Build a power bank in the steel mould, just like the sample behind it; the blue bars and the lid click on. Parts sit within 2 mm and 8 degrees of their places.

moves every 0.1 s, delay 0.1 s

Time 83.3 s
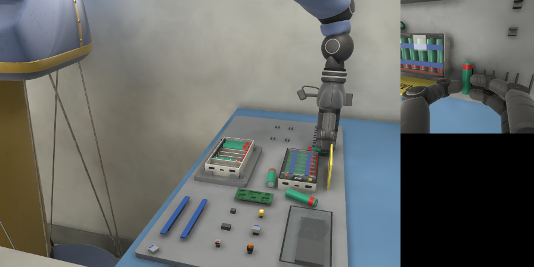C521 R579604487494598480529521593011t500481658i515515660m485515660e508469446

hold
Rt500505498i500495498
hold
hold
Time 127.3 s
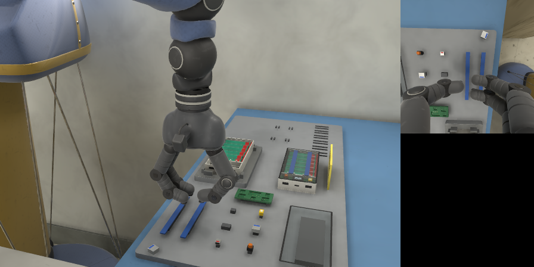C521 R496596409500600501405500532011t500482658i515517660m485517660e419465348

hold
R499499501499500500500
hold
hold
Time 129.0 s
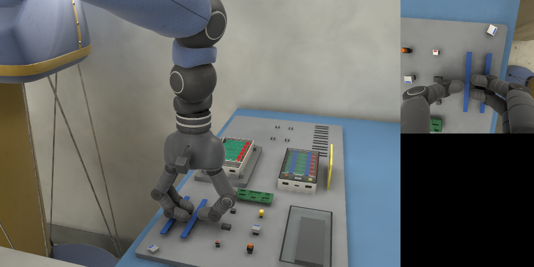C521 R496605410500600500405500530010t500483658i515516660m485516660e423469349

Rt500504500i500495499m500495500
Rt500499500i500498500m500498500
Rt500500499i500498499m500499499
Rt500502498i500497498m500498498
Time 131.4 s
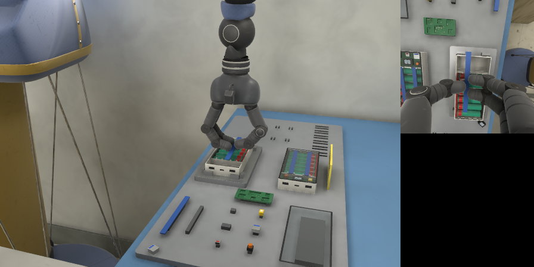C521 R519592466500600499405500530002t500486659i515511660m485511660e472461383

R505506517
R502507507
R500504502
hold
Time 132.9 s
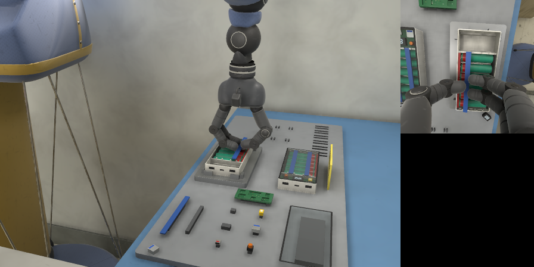C521 R523597475500600500405500530002t500486659i515511660m485511660e478464389

R499502502
R499501502t500503498i500498499
Rt500501500i500499500m500499500
Rt500499500i500501500m500501500
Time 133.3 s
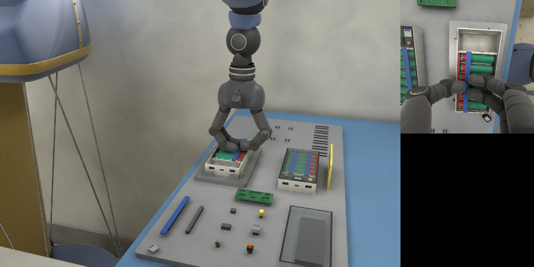C521 R523598475500600500405500530002t500486658i515511661m485511660e478465389

Rt500497500i500502500m500502500
Rt500496500i500504500m500504500
Ri500503500
R500499501
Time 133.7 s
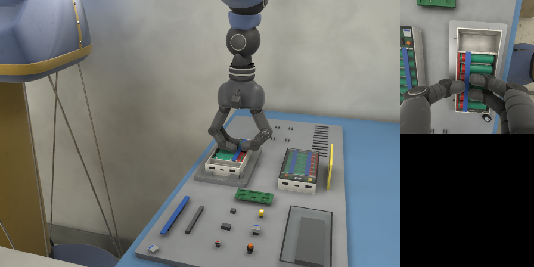C521 R523598475500600500405500530007t500484658i515514661m485514660e478465389

Rt500498501
Rt500498501
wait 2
R499497501t500497502
R499495501
R495494502
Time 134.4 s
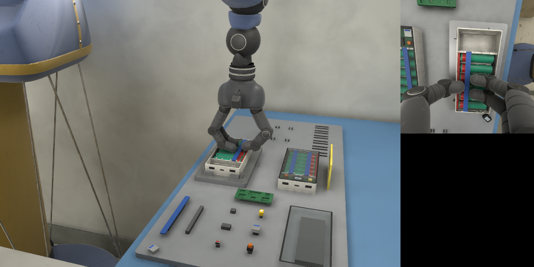C521 R523598475500600500405500530010t500482658i515515661m485515660e478465389

R492495504t500501500i500501500
R493497504t500502499
hold
hold
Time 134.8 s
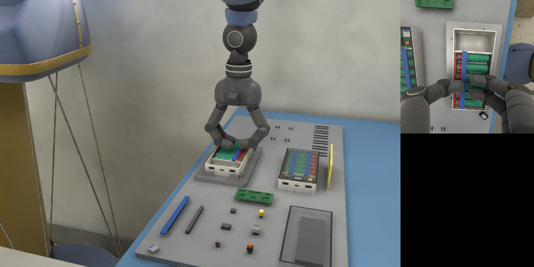C521 R521596476500600500405500530011t500482659i515515661m485515660e478465389

Rt500501500
Ri500500499
hold
R499499501
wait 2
R500501501
R499503501
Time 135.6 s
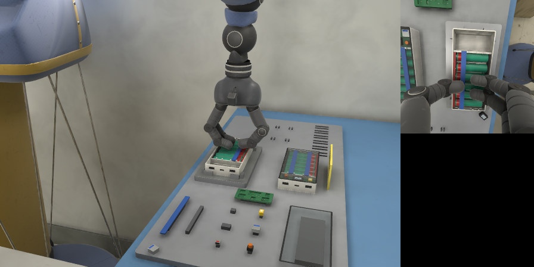C521 R520597476500600500405500530010t500483659i515515660m485515660e478465389

R499505501
R499505501
R499506501
R498507501
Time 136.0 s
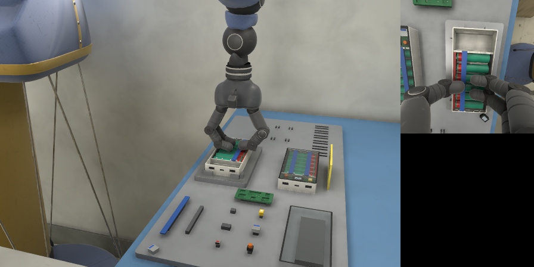C521 R521598476500600500405500530009t500484657i515515660m485515660e478466389

R497509501t500498503
R497510501
Rt500497505
Rt500497505i500501501
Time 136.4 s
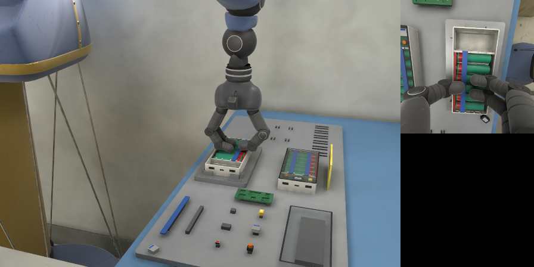C521 R521599475501600500405501531008t500484655i515515659m485515659e478467389

Rt500497507
Ri500501502m500502502
Rt500496507
R497505501t500495508m500502502
R497501501t500493508i500502502m500503502
R496493500e497495497
R495487498t500492507i500501500m500501500e495490495
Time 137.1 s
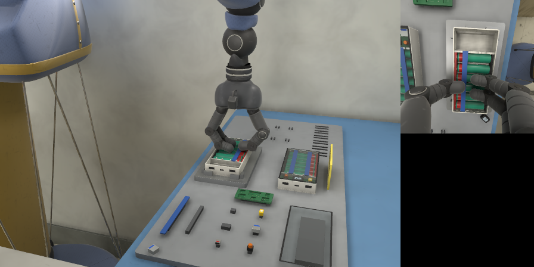C521 R521598475501600500405501531009t500485658i515516661m485516661e478466389

R492488489i500500499
R487491479t500501498m500499499
R480496466t500504495
R476497456t500504495e461499463
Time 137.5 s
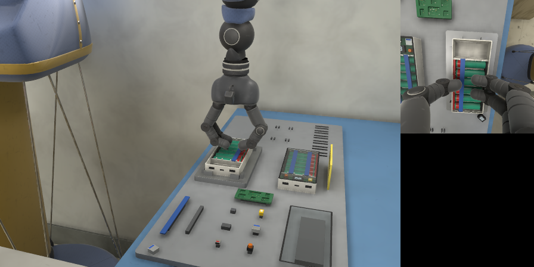C521 R518595470500600500405500531016t500478664i515516660m485517661e473463384

R473499451e455499460
R472499450e452501461
R472498450e451501465
R472499449e447503465
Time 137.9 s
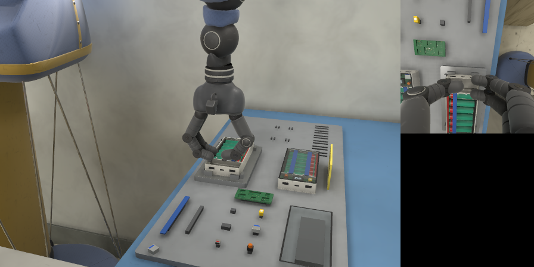C521 R507594450500600500405500530012t500482659i515516660m485517660e456462368

R472499449e445504467
R472499449e443504469
R473499451e444506473
R475499455499499500500e447506477
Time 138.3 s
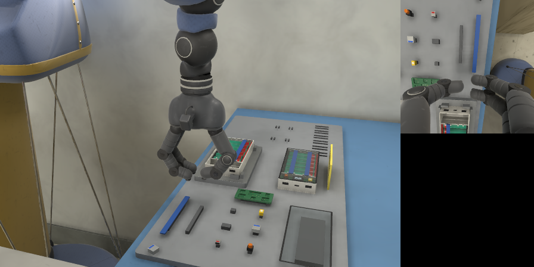C521 R496594428500600500405500530012t500482659i515516660m485517660e432463354

R480500465
R486503476
R493506487
R497507495
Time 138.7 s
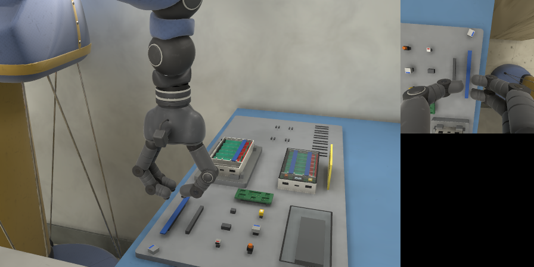C521 R487595412501600500404501529012t500482659i515516660m485517660e414466346

R499504500
hold
hold
hold
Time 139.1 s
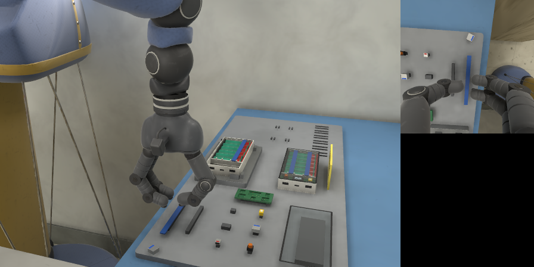C521 R487597411500600500404500530012t500482659i515516660m485517660e414467346

R499499501
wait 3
R500502504
R501506507
R502511507
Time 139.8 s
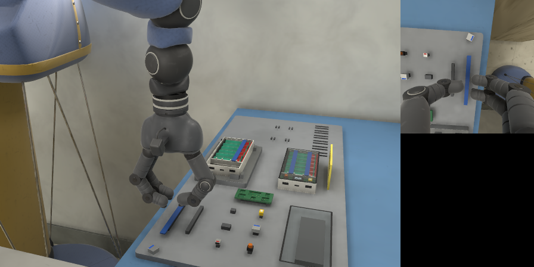C521 R487598411500600500404500530012t500482659i515516660m485517660e414467346

R501515505
R500513502
R499508501
R498503501
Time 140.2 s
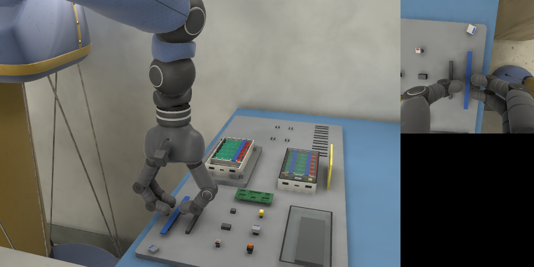C521 R487603413500600500404500530012t500482659i515516660m485517660e418469347

hold
hold
Rt500504500i500495500m500495500
Rt500505500
